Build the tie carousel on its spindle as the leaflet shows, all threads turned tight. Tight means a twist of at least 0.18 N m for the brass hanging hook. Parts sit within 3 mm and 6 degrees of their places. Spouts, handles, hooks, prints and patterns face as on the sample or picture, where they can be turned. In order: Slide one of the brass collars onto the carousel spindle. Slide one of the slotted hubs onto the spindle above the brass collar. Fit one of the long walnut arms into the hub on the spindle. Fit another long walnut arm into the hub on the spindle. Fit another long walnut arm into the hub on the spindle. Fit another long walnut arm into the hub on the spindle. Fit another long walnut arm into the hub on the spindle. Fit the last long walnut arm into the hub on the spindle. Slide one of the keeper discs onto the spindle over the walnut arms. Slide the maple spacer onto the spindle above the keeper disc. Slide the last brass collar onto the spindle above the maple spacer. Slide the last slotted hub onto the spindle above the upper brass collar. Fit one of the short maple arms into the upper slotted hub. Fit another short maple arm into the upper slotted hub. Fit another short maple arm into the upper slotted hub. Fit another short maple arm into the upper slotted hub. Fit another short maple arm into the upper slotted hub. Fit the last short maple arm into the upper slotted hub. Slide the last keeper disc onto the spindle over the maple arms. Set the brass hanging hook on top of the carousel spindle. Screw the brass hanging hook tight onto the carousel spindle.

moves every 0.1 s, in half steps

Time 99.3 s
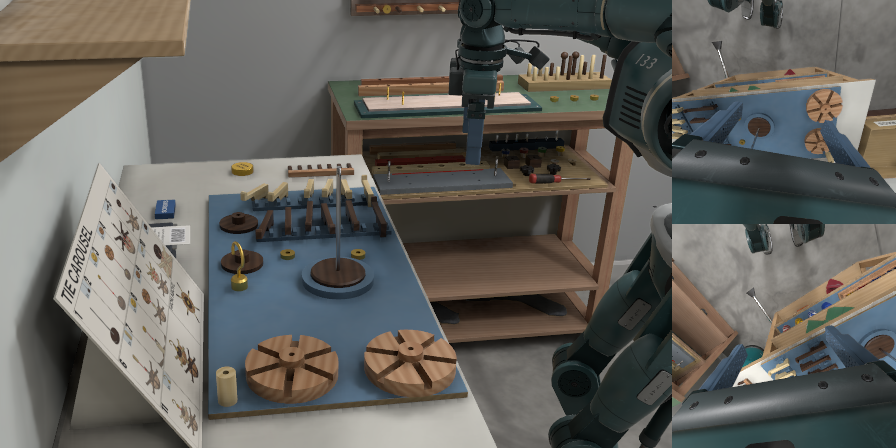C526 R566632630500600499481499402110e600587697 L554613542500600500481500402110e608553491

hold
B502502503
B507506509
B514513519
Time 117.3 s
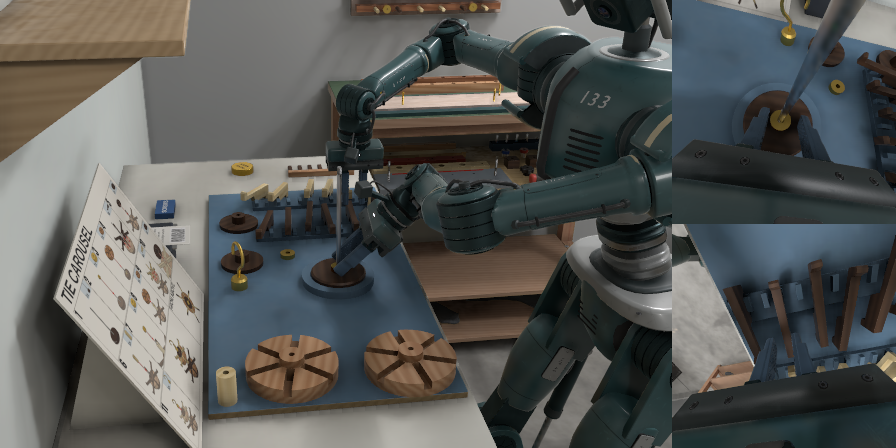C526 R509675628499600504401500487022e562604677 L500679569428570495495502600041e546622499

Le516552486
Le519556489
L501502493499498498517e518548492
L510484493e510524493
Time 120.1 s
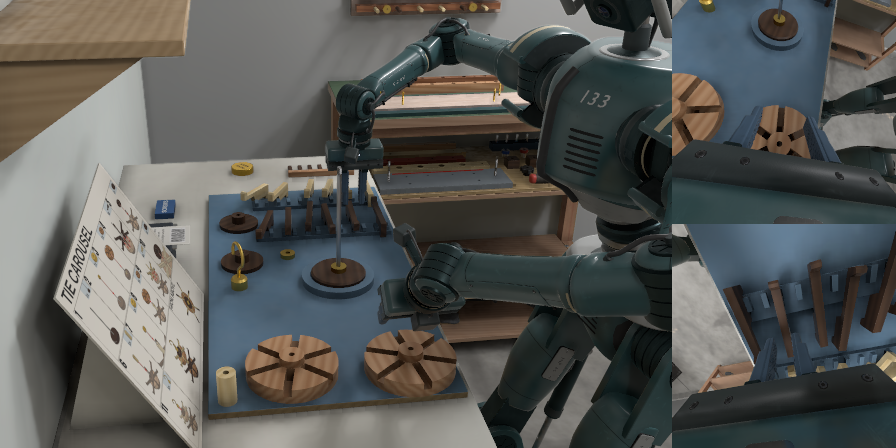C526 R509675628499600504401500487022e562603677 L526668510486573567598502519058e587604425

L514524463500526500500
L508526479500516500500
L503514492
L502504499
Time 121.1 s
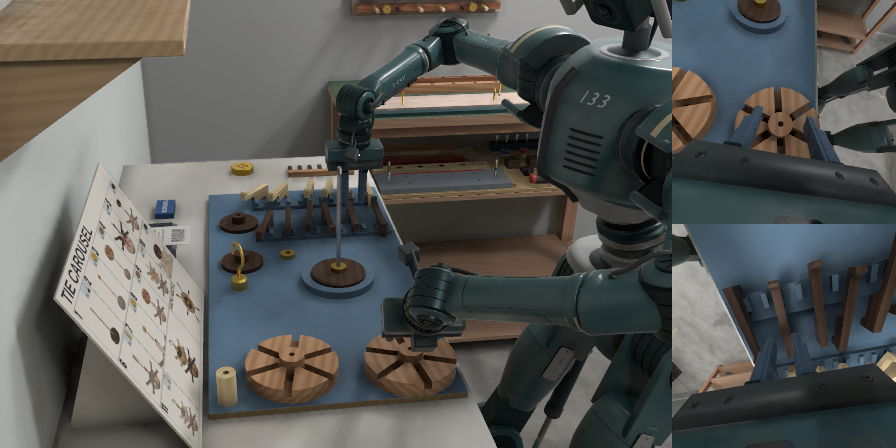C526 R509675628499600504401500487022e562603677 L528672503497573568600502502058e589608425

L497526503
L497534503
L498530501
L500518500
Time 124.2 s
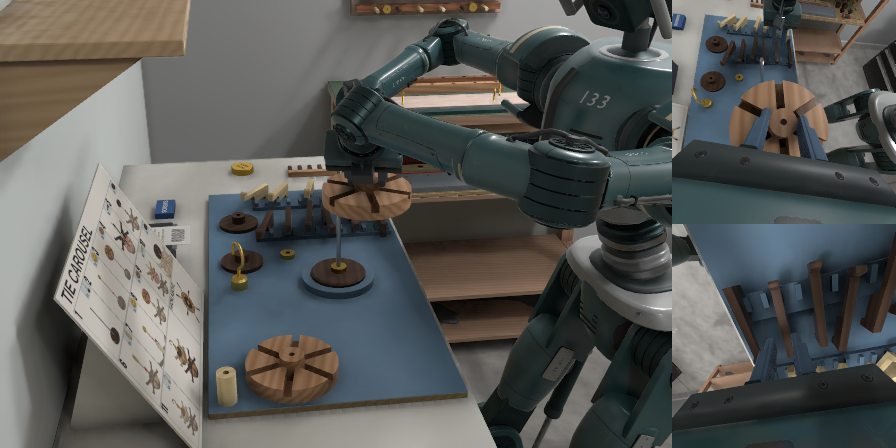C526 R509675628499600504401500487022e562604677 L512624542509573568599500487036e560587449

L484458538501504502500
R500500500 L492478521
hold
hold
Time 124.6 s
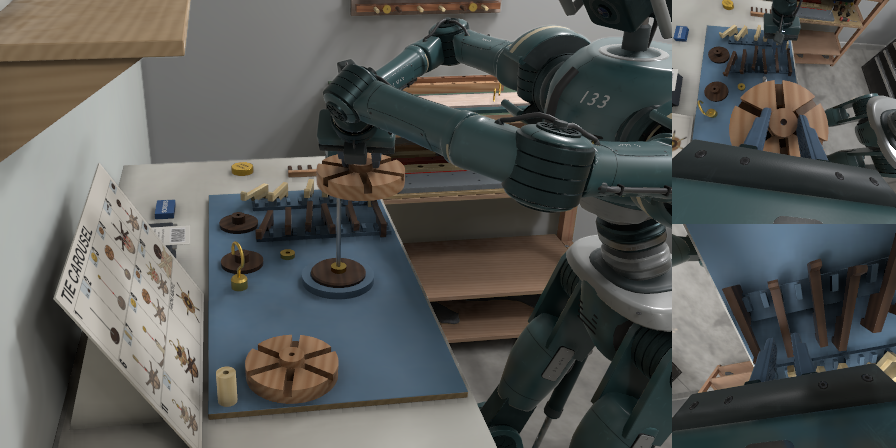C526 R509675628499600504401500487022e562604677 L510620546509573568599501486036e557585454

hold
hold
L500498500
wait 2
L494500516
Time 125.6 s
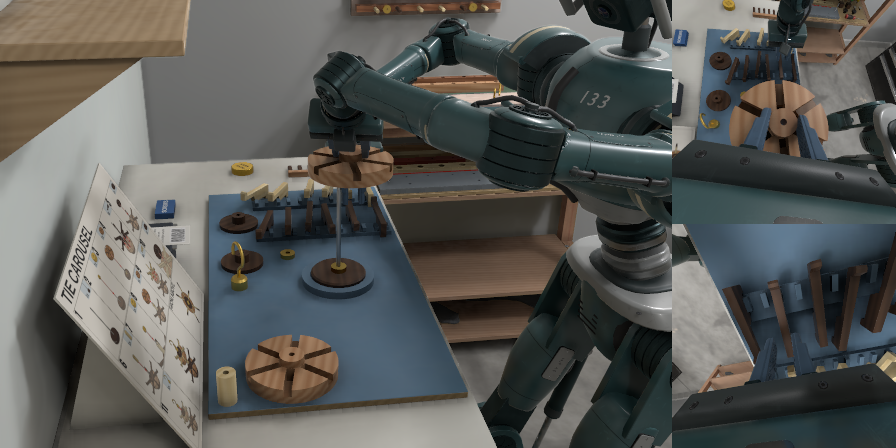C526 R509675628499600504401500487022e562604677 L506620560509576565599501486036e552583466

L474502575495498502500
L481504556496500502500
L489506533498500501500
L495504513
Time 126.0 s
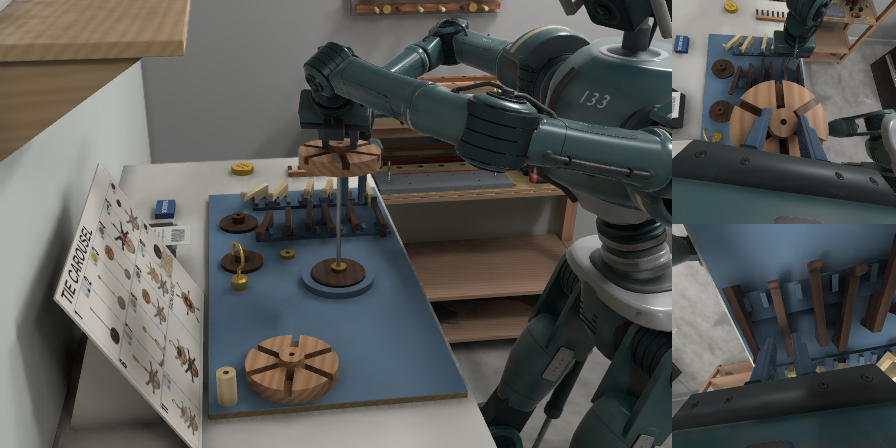C526 R509675628499600504401500487022e562604677 L502622570508578563599501486036e547583479

hold
hold
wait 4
L500502500
L502506499
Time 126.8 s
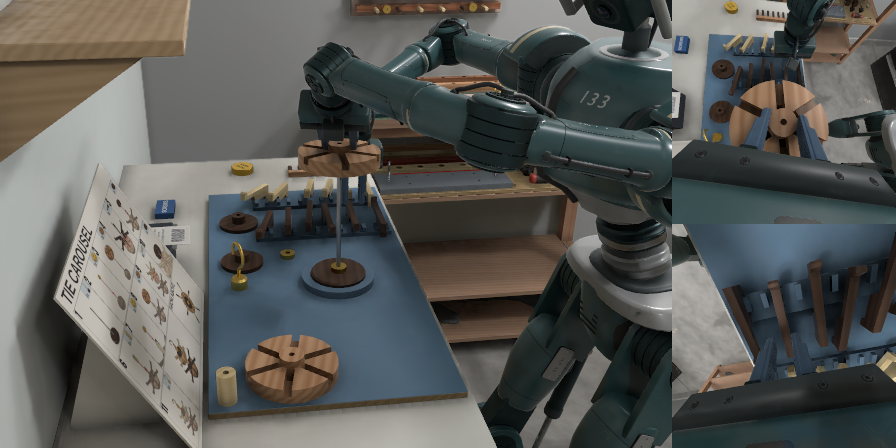C526 R509675628499600504401500487022e562604677 L502622570508577563599501486036e547583479

L502510499
L500510500
L501510502
L501510502
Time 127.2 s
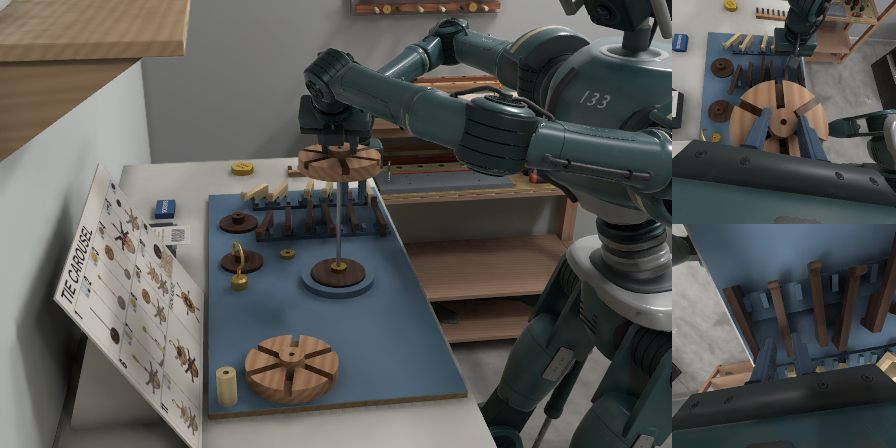C526 R509675628499600504401500487022e562604677 L502624570508577563599501486036e547584479

L501510502
L501510502
L500510500
L500510500
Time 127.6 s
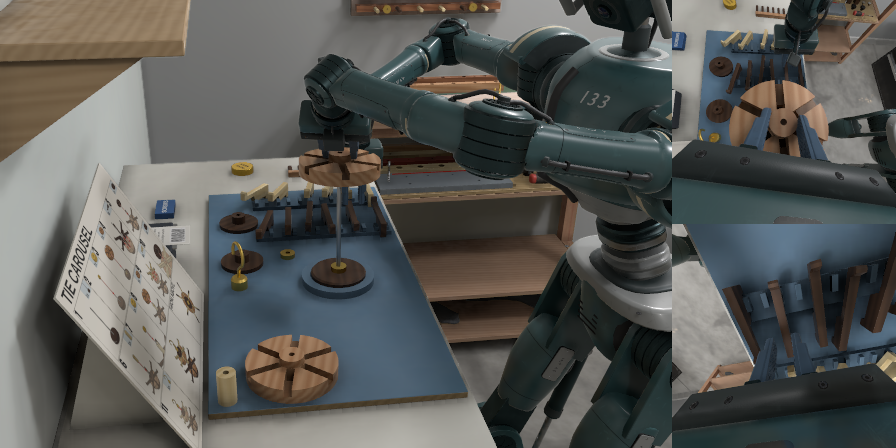C526 R509675628499600504401500487022e562604677 L502626570508578563599501486036e547586479

L500510500
L499508498504500500500
L499506498
hold
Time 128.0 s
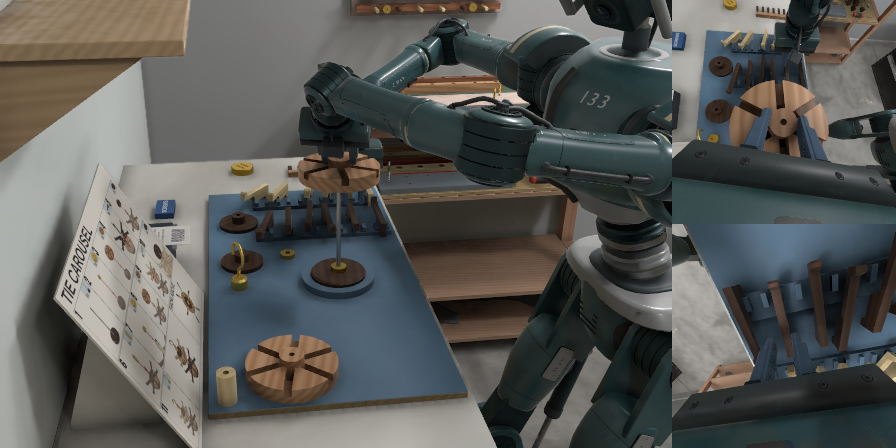C526 R509675628499600504401500487022e562604677 L502628570508576564599502486036e547587478

hold
hold
hold
L502510499504500498500e500504496
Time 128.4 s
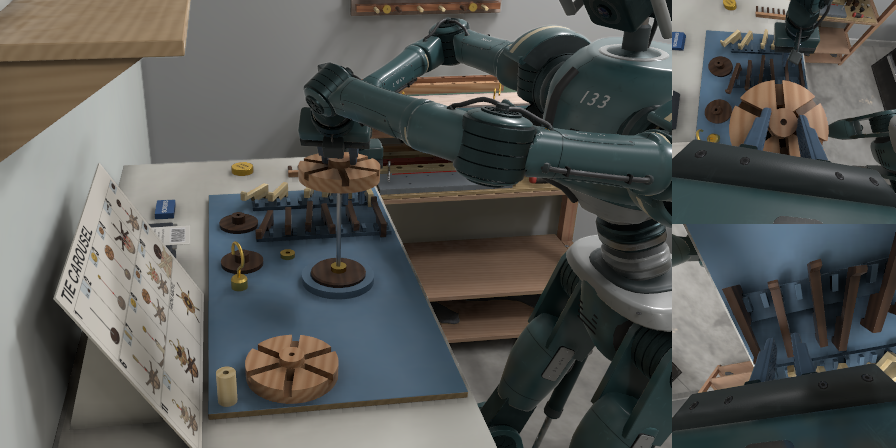C526 R509675628499600504401500487022e562604677 L502628570508576564599502486036e547587478

L502522499506500499500e499514492
L502538499506500499500e498524490
L500550500
L500564500
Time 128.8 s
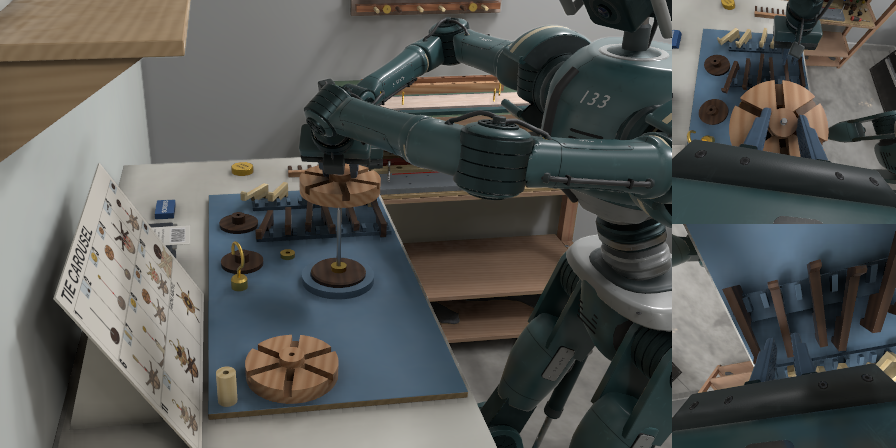C526 R509675628499600504401500487022e562603677 L502636570508574567599501486036e546592476

L500574500
L500578500
L500580500
L502582499
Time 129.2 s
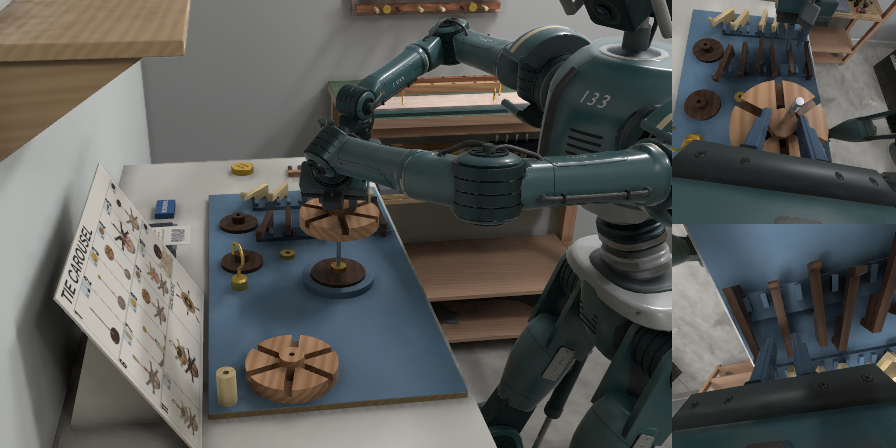C526 R509675628499600504401500487022e562603677 L502652570509574567599501486036e546601476

L502578499
L503572501
L503564501
L503546501
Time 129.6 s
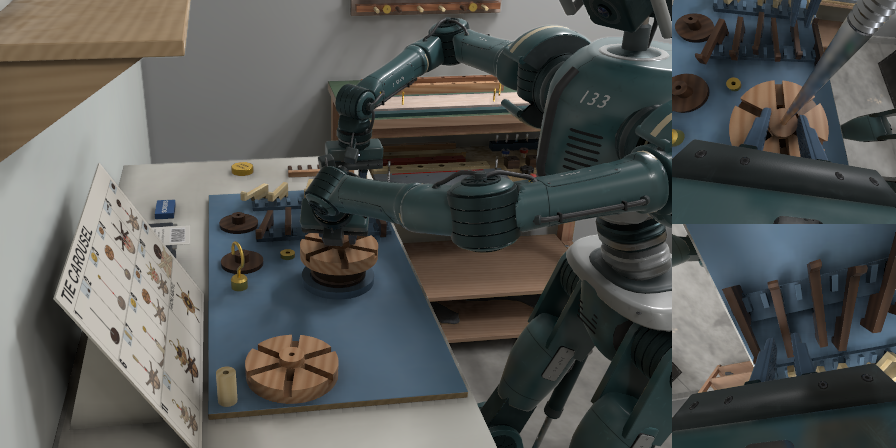C526 R509675628499600504401500487022e562603677 L502668570508574567599502486036e546611478

L503526501500500500516
L503510501
hold
hold
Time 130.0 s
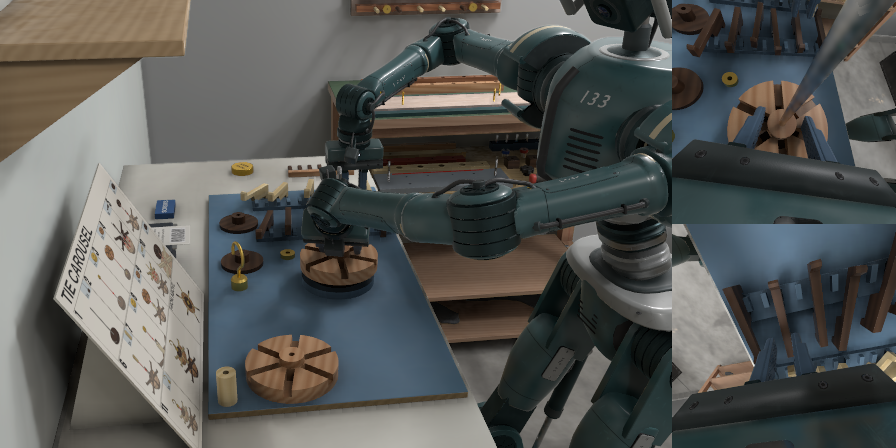C526 R509675628499600504401500487022e562603677 L502671570508574567599502486052e546613478

hold
hold
R496512502503502501500
R494524501505502502500
R496530500
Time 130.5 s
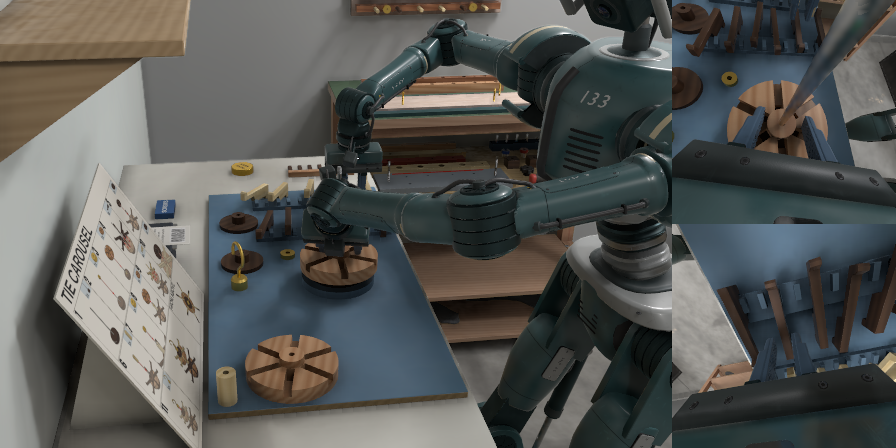C526 R508678629498600506401499488022e561604676 L502671570508574567599502486052e546613478

R499528498
R500518500
hold
hold
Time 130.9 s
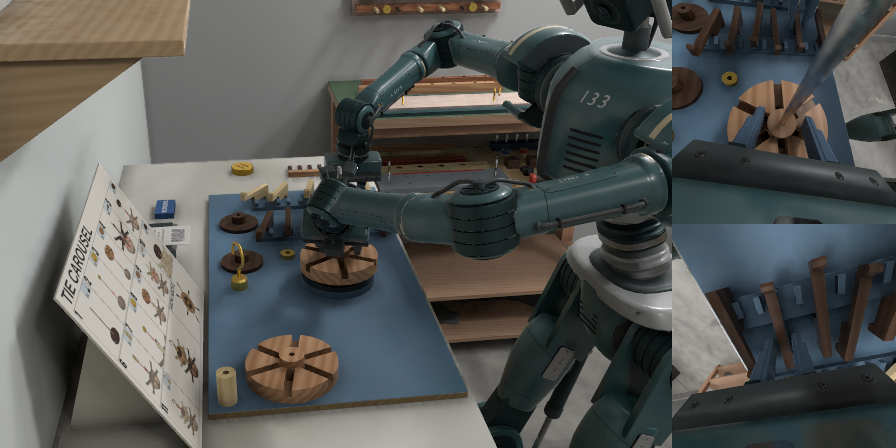C526 R508682628498600507401499488022e560605676 L502671570508574567599502486052e546613478

R500500500500500500478
hold
hold
hold
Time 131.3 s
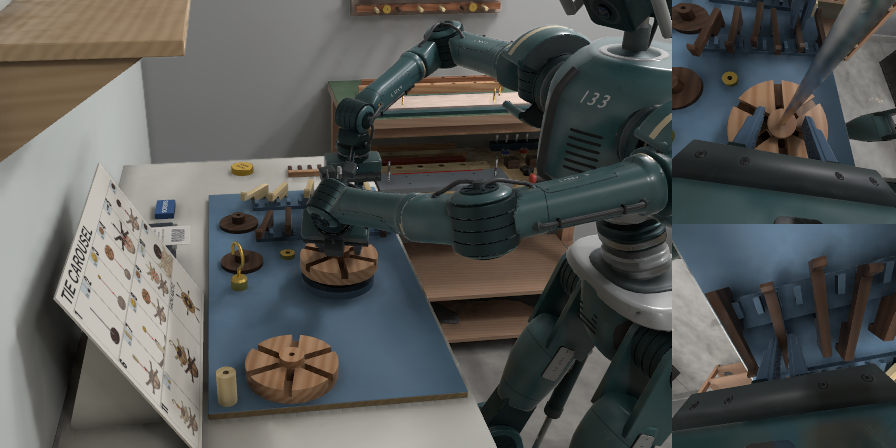C526 R508682628498600507401499488011e560605676 L502671570508574567599502486052e546613478

hold
hold
R500478500 L498480490500500500496
R501454497 L493462475500498500500
R503434483500492500500 L479460448500488500500e507462457
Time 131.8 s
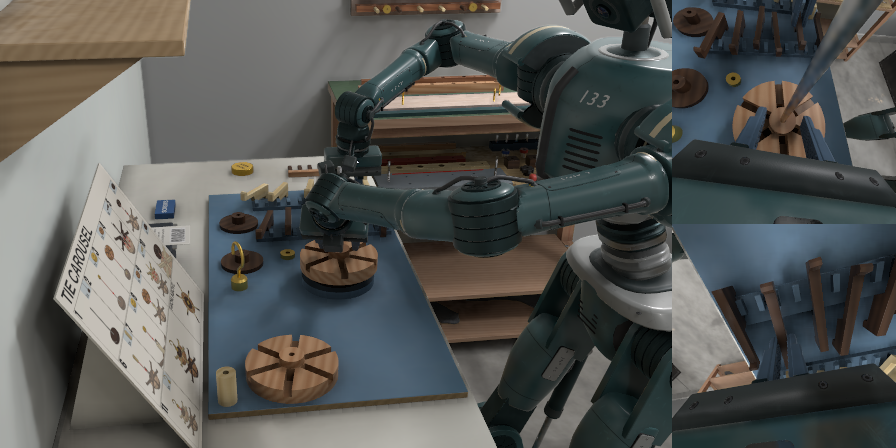C526 R508677628498600507401499488011e561604676 L501667568508574567599502487048e546610476

R508432464500484500500 L467472425497476499500e514466443
R515452441500474500500 L454484411496466500500e519472439
R521478423499466498500 L450496406497462499500e522476442
R520494417499462498500 L450502406497462499500e518482453
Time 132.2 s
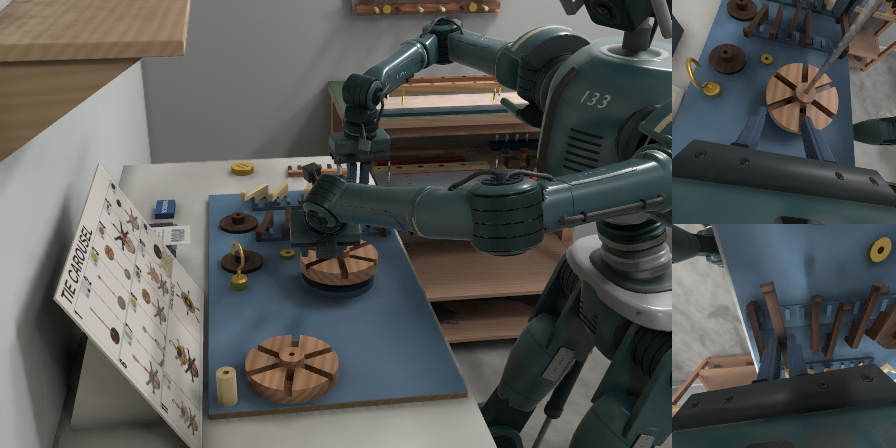C526 R511667617497600506405499470011e556602674 L493663550493575566600502509048e550604464

R521496414497462499500 L449506404495462498500
R521494414497462499500e445496465 L448504403495462498500
R522492416499462498500 L449502404496462500500
R519492415500462500500 L448504403496462500500
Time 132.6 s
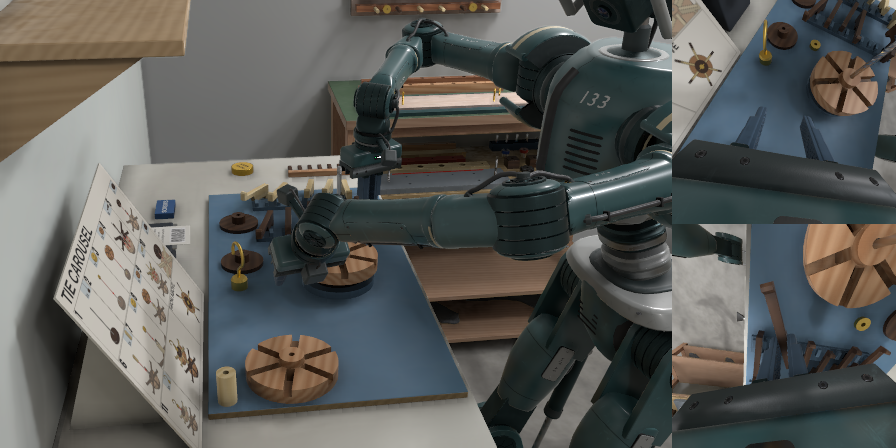C526 R515666601496600505415499448011e544602666 L483664532478577560594501533048e554601455

R519494415497462499500 L449504404497462499500
R515492415497462499500 L450504402497460497500
R510490415499462498500 L449502400495460498500
R502490416499462498500e447492429 L450502402495462498500
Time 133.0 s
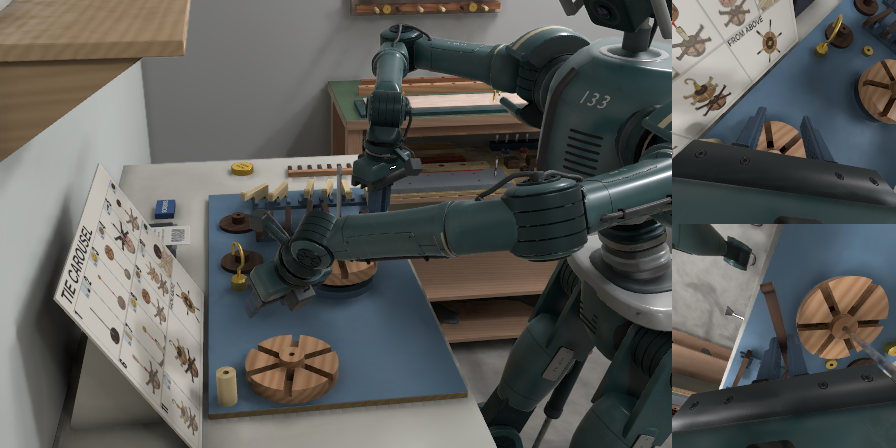C526 R519664581496600503435500424011e532602653 L471664509461579548579502561048e557598451

R496490417499462498500e453488429 L452504401497462497500
R489492422498464501500 L453506403497462497500
R487498431498468501500 L456510410497464497500
R487512456500478500500 L467520436497474499500
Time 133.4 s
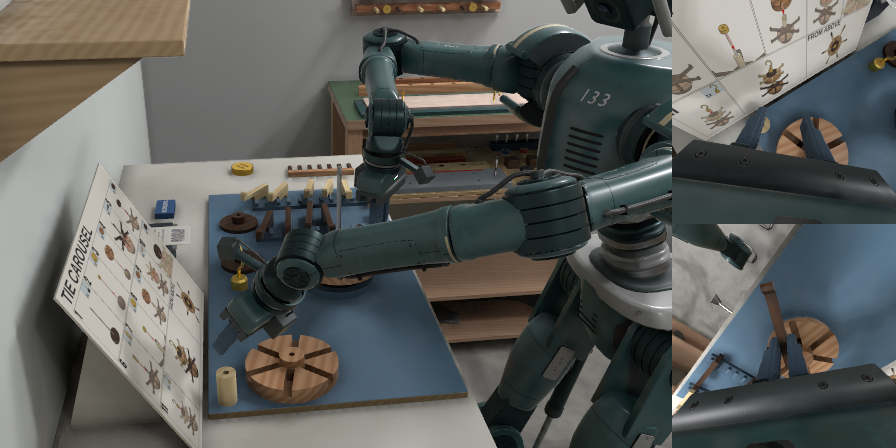C526 R518662564496600502458500409011e524600638 L461665488451580534559502581048e557598451

R491528480500490500500 L483532462498484501500
R497524497 L493524484498492501500
hold
L501500502500500500500
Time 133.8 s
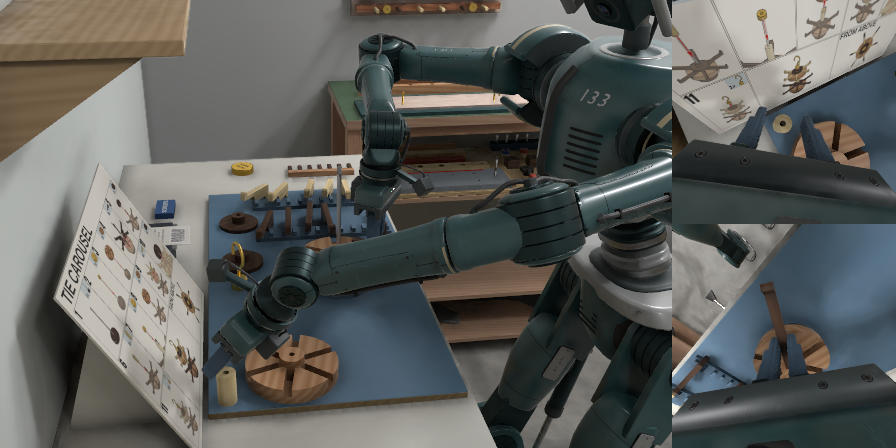C526 R517666561496600501462500407011e522603635 L459670483449581529552503585048e556601452

hold
hold
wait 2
R498500501
R495502502499500498500
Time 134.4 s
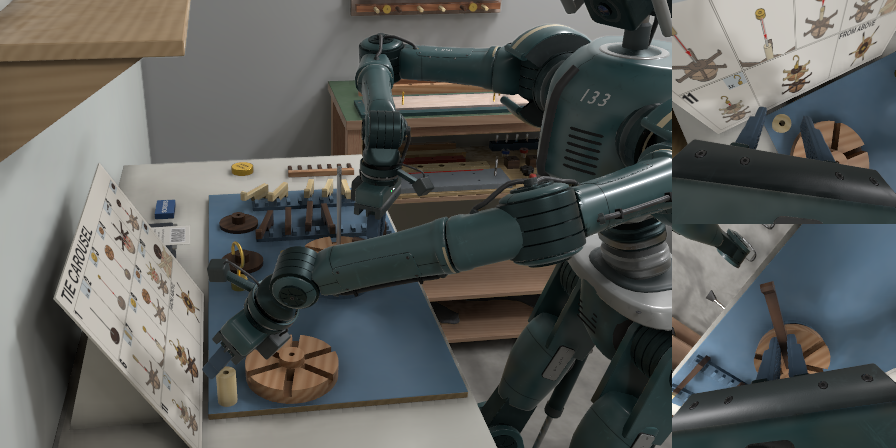C526 R517666561496600501462500408011e522603635 L459670483449581529553502585048e557601452

R493506503
R495508504
R497510503
R498510501
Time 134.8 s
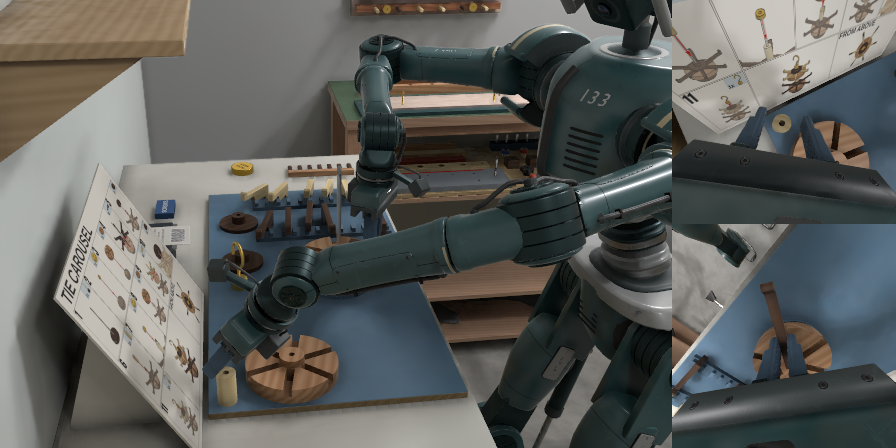C526 R515668562496600501462500408011e523603636 L459670483449581530553502585048e557601452

R500510500
R500512500
R498512501
R497510499
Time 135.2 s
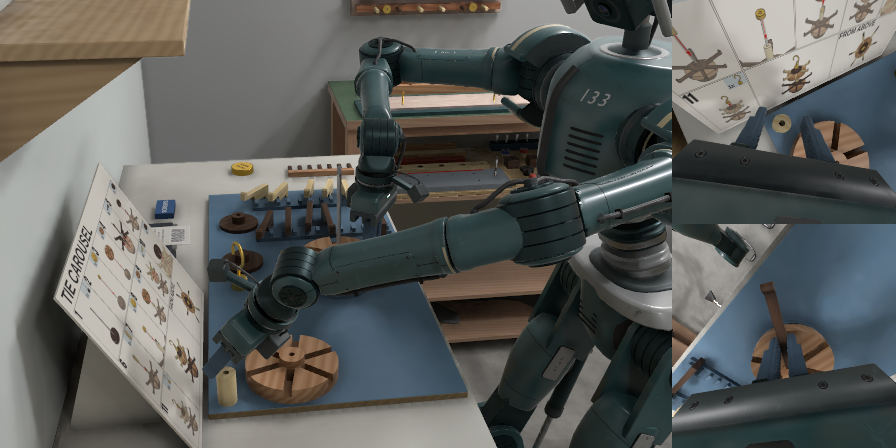C526 R515670562497600501462500408011e523605636 L459670483449581530553502585048e557601452

R497510499500502500500
R497510499
hold
R500502500
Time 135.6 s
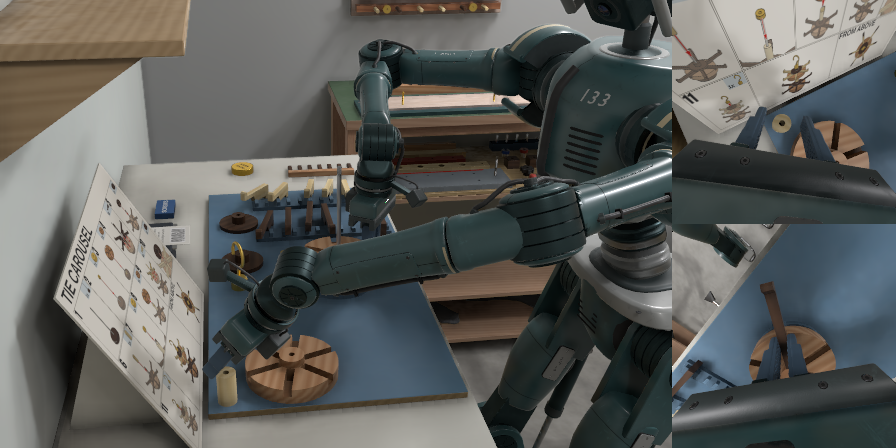C526 R515672562497600501461500408011e523605636 L459670483449581530553502585048e557601452

R500502500500500500510
R500502500500500500509
R500500500
hold
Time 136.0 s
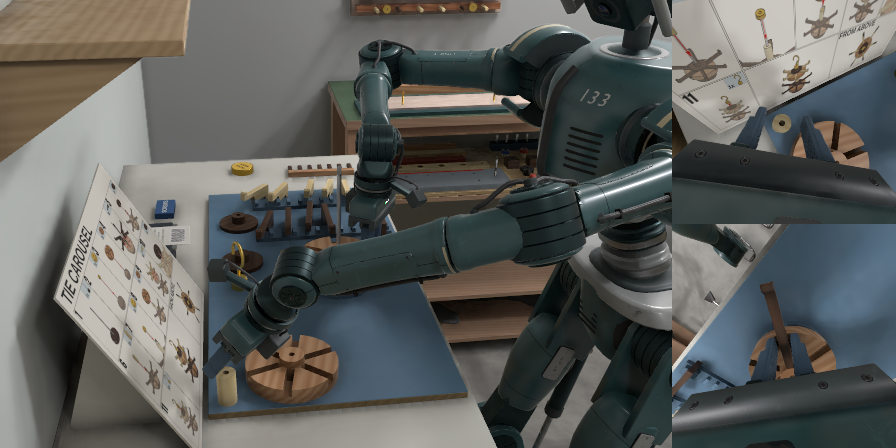C526 R515672562497600501461500408020e523606636 L459670483449581530553502585048e557601452

hold
hold
R501478502
R503460507500504500503
R512464532500516500500
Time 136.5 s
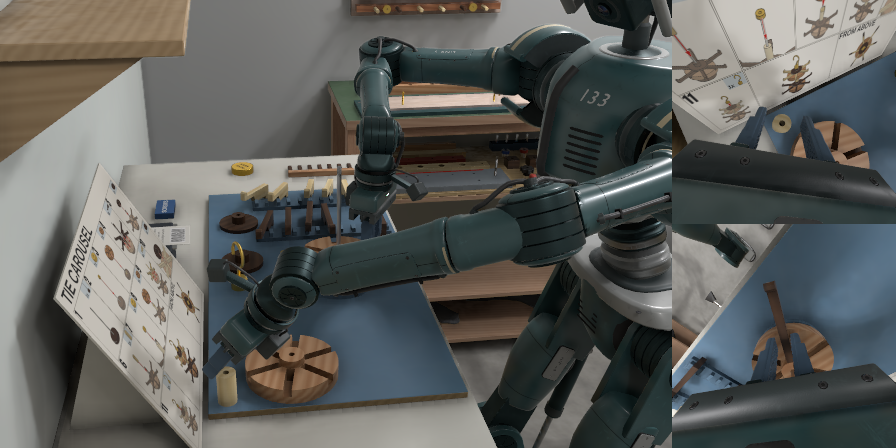C526 R515668563496600501460499408023e523604637 L459670483449581530553502585048e557601452

R523484562500528500500
R518498580501534502500
R507506584501538502500
R493510582500538500500
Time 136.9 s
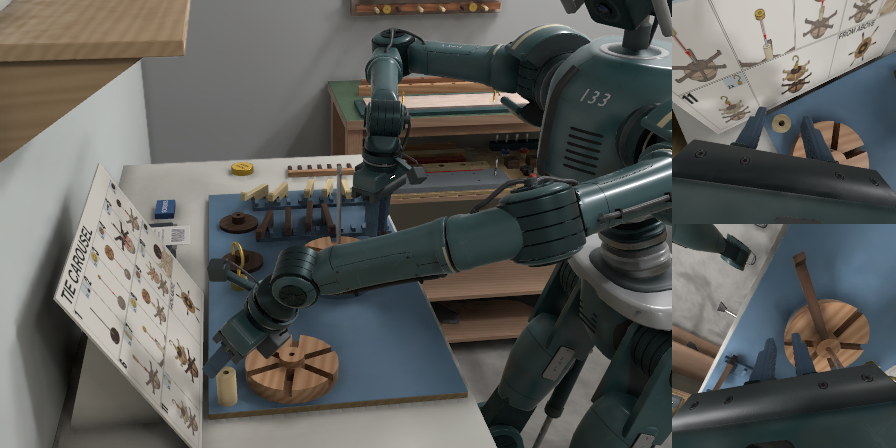C526 R518666576496600502443499418023e531603651 L459670483449581530553502585048e557601452

R479510581502538499500
R469508579502536499500
R464508582502538499500
R459506580501538502500
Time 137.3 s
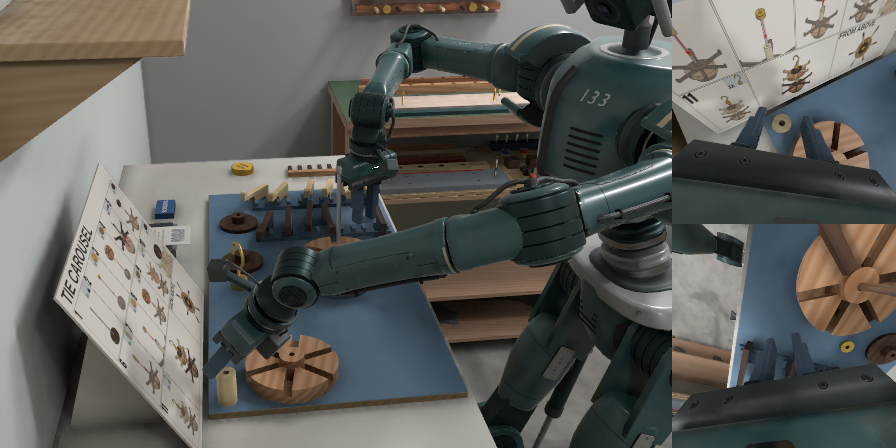C526 R512668595497600503420500440023e541604663 L459670483449581530553502585048e557601452

R457506580501538502500
R454506579503538501500
R454506579502538499500
R452506580501538502500
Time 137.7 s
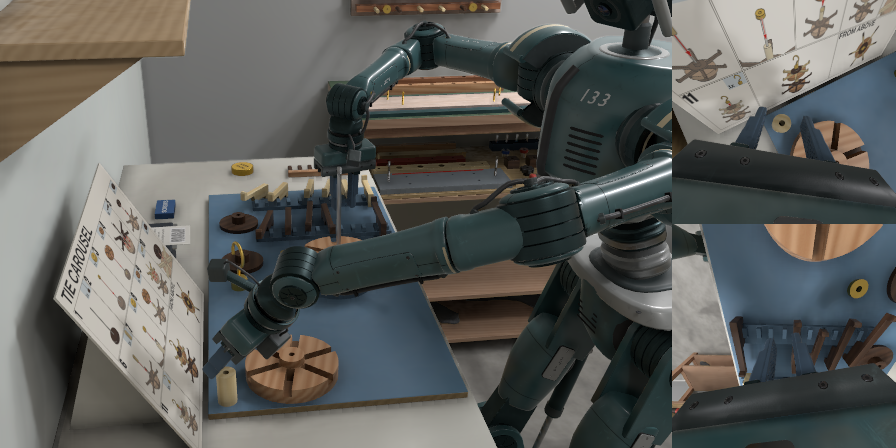C526 R502669612498600505406500465023e548604669 L459670483449581530553502585048e557601452

R456510574501534502500
R468522556503526501500e508496508
R483532531502514499500
R492522512500506500500
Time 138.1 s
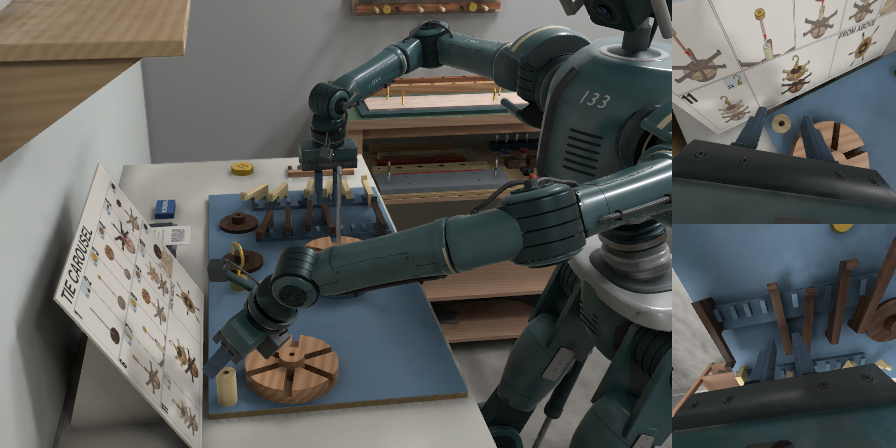C526 R496673624499600506401500483023e551604671 L459670483449581530553502585048e557601452

hold
R500500500
hold
hold
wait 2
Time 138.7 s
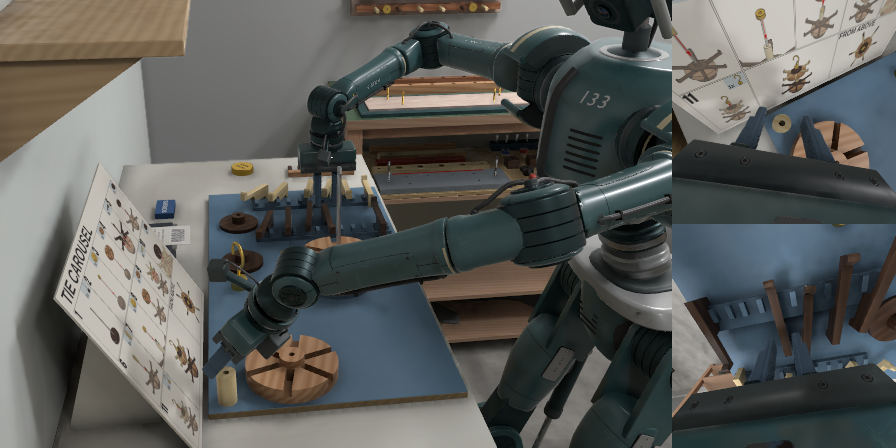C526 R495675625499600505401499484023e551604671 L459670483449581529553502585048e557601452

R500514500501500502500
R502526499
R502532499
R500528500
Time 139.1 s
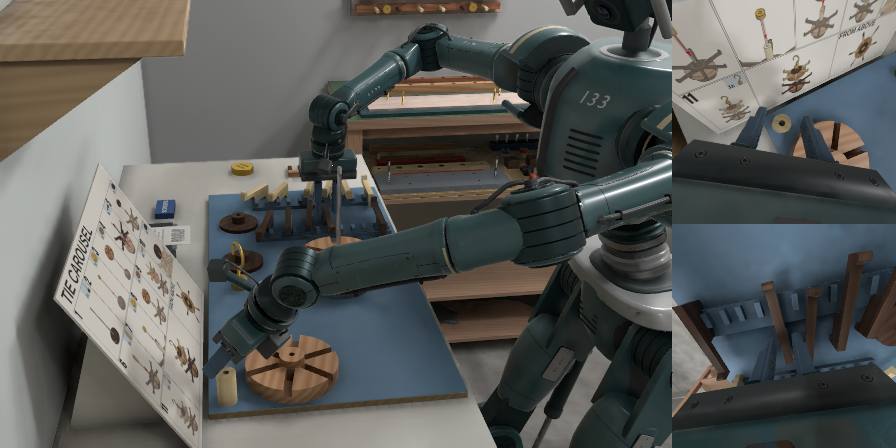C526 R495679625498600506401499484023e550605670 L459670483449581530553502585048e557601452

R500518500
hold
hold
R500500500500500500477
hold
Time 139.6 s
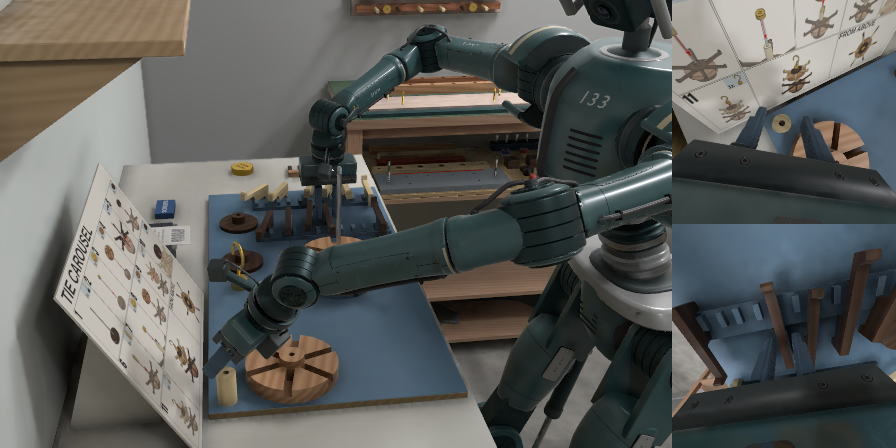C526 R495681625498600506401499484021e550606670 L459670483449581530553502585048e557601452

hold
hold
hold
hold
R500478500
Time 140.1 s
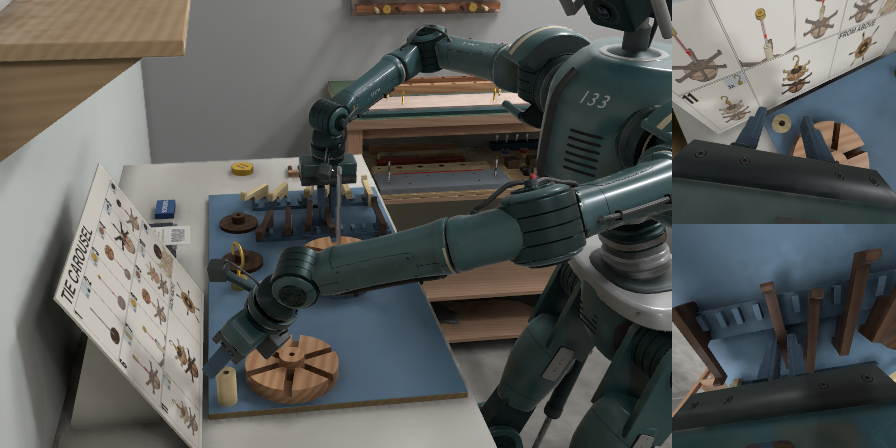C526 R495681625498600506401499484011e550606670 L459670483449581530553502585048e557601452

R500454500500498500500
R502440495500492500500
R505438487500486500500
R508454479500476500500
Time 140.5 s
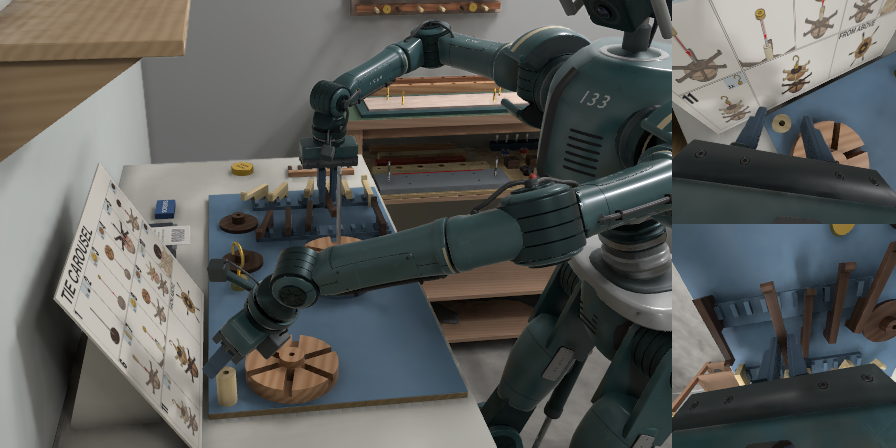C526 R496670623497600506402499479011e551603671 L459670483449581530553502585048e557601452

R510474474500466500500
R511490471499462498500
R511494471499462498500
R511496471500462500500
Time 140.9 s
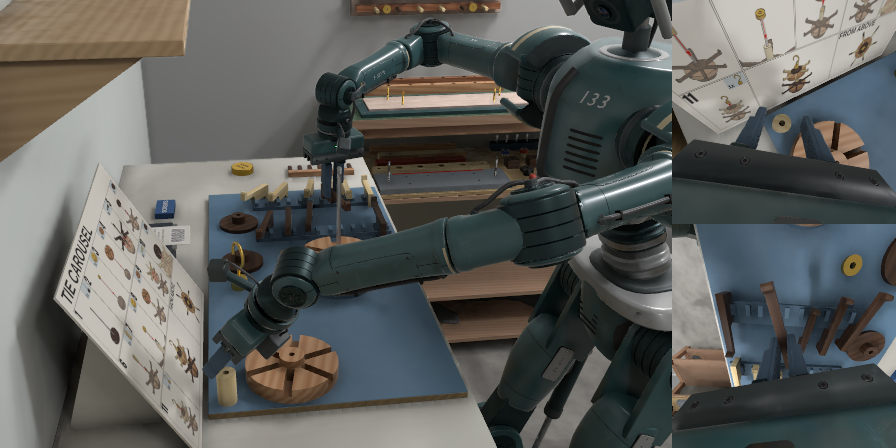C526 R498666618497600505411499454011e550603670 L459670483449581530553502585048e557601452

R511496471500462500500
R510496469500462500500
R512494468499462498500
R511494471499464498500e489492494
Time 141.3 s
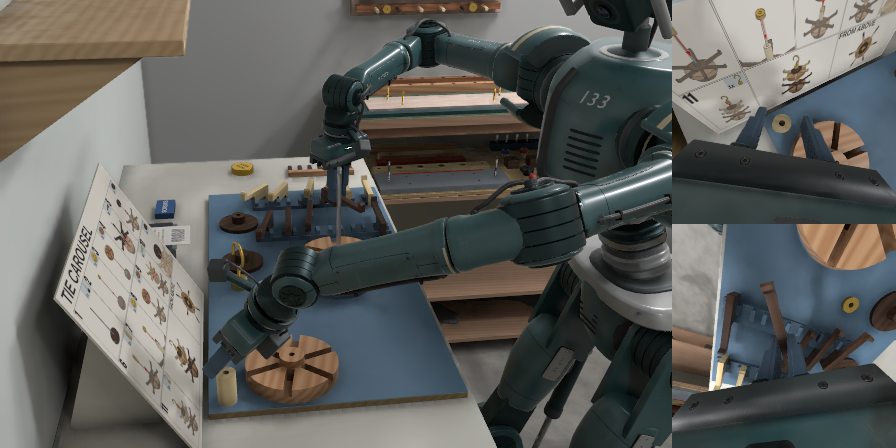C526 R501665611495600504428499431011e548603669 L459670483449581529553502585048e557601452

R511496471500464500500e488492492
R511496471500462500500e488496492
R513496470500462500500e490500491
R511494471500462500500e489498490
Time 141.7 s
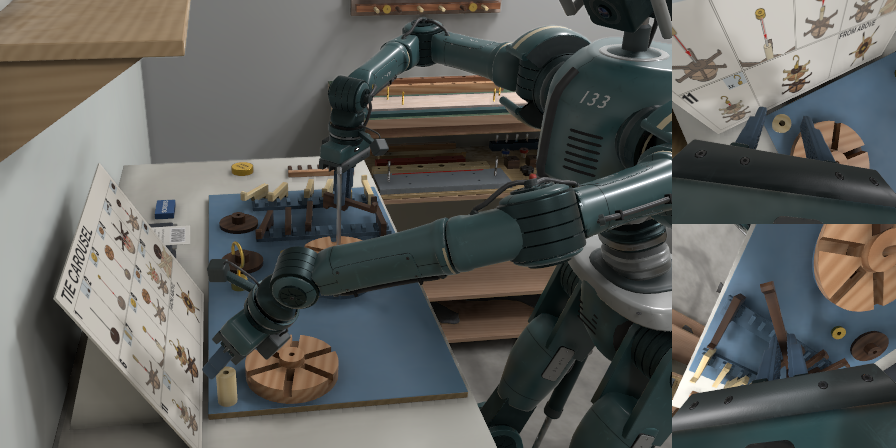C526 R503664605495600502449499414011e546602667 L459670483449581530553502585048e557601452

R511494471500462500500e485498487
R513494470499464498500e488494488
R513496470499464498500e486496489
R513496470500462500500
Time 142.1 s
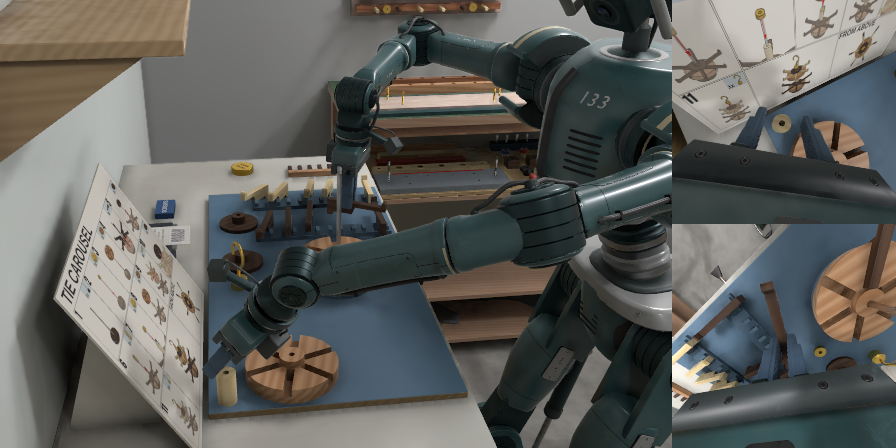C526 R506663598495600501475499403011e543601665 L459670483449581530553502585048e557601452

R511496471500462500500
R511496471500462500500
R511496471499462498500
R513494470499462498500
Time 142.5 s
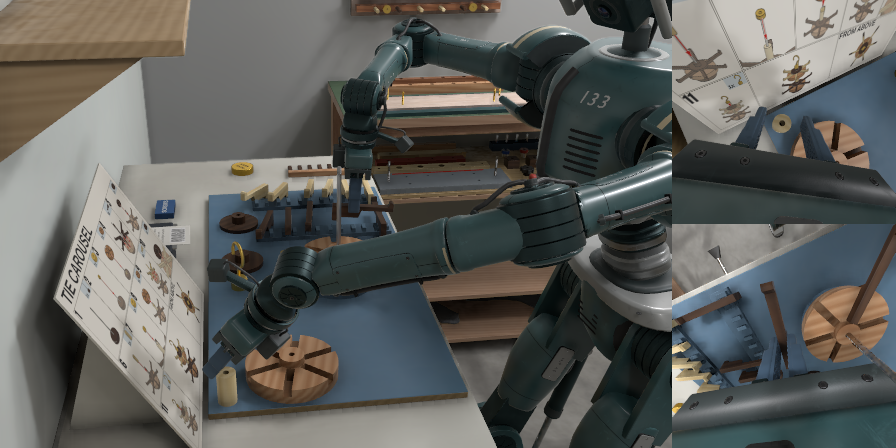C526 R509662592495600499504500400011e540601662 L459670483449581529553502585048e557601452

R513494470500462500500
R511496471502464499500
R511496471502464499500
R511496471500462500500
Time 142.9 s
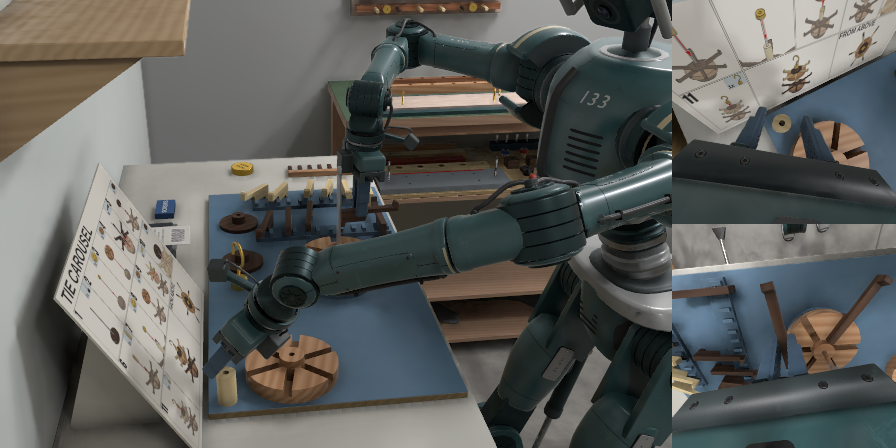C526 R511661586495600499531500405011e536600658 L459670483449581529553502585048e557601452

R513496470500462500500
R513500470499462498500
R511506471499466498500
R506520480500476500500
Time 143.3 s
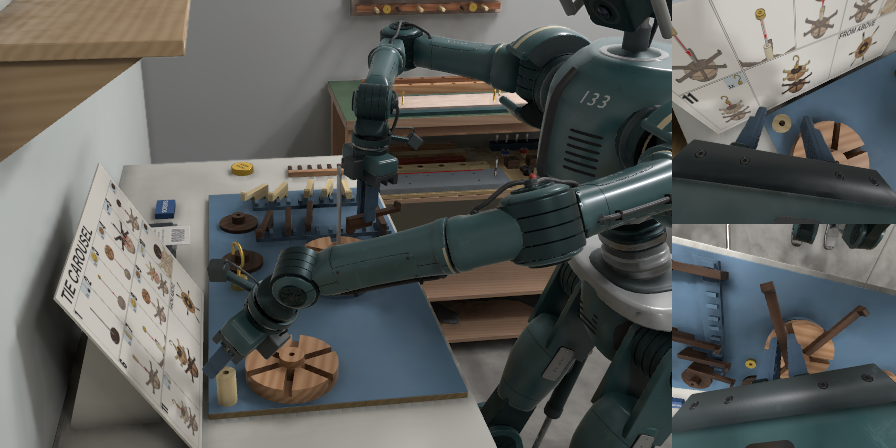C526 R514661580496600498553500415011e533601654 L459670483449581529553502585048e557601452

R501530488500486500500e490506487
R499522494500494500500
R499508498
hold
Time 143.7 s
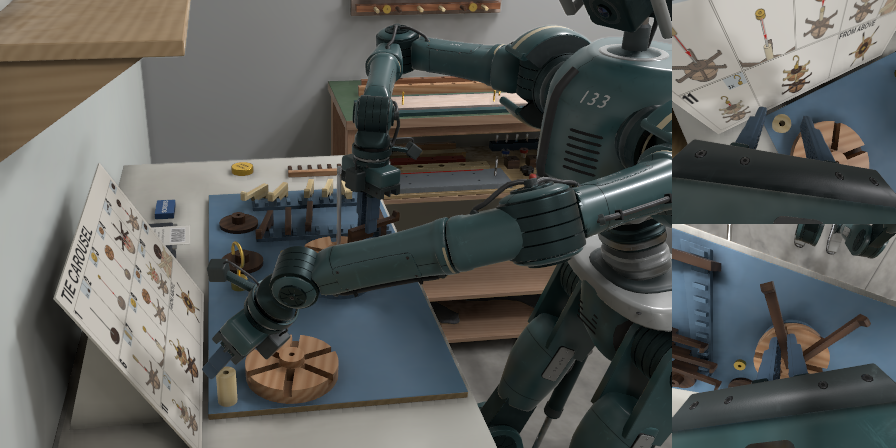C526 R514666578496600498561500421011e532602652 L459670483449581530553502585048e557601452

hold
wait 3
R498502501
R496504500
R495508498499502498500
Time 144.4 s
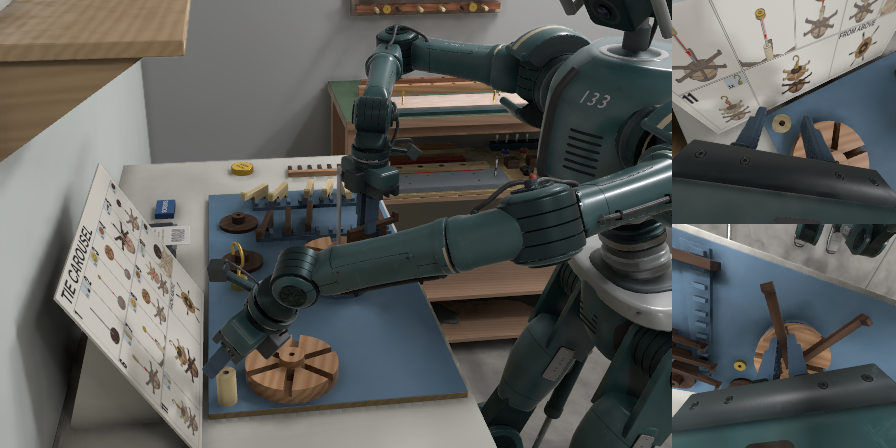C526 R513666578496600497561500421011e532602652 L459670483449581530553502585048e557601452

R497510497
R497510499
R498510501
R500510500
